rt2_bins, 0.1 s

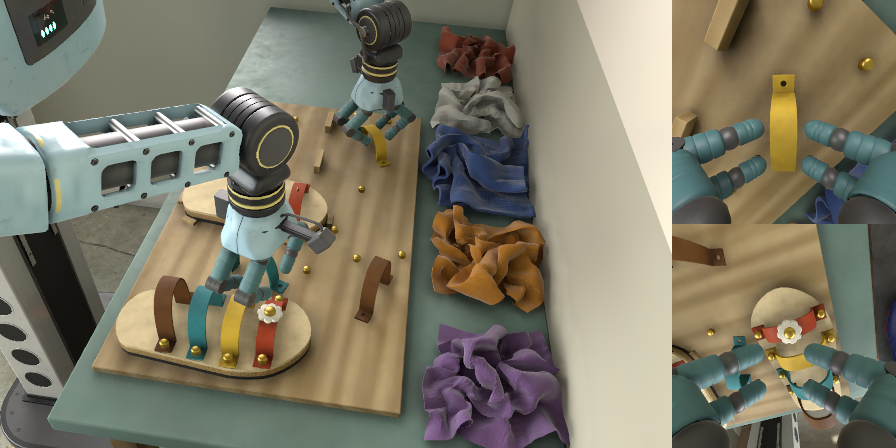R 437 -243 115, 0 -1 -100, -33 -94 1, 30, tips 19 -23 109, 19 23 109, -19 24 109, -19 -23 109. L 536 196 33, 0 0 -100, 84 54 0, 30, tips 18 23 109, 19 -23 109, -19 -23 109, -19 23 109. Base. Camera 569 -697 663, -7 72 -69, 99 14 4

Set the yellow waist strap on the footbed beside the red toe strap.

0 128 128 128 128 128 128 185 128 128 128 128 128 128 128 128 128 128 128 128 128 128 128 128 128 128 223 128 128 128 128 129 128 128 129 128 128 127 128 128 128 128
